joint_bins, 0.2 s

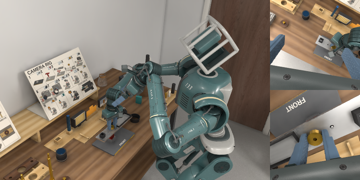R joints 80 7 -84 75 -102 91 -68, 494 28 115, 2 1 -100, 71 71 3, 27. L joints 96 51 -50 120 83 -102 -130, 446 194 426, 62 -16 -77, -25 -97 1, 110. Torso joints 336. Base. Camera 385 1238 1120, 0 -85 -53, -100 -3 5

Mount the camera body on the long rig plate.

127 128 129 128 127 129 150 23 128 128 128 128 128 128 128 255 128 128 128 128
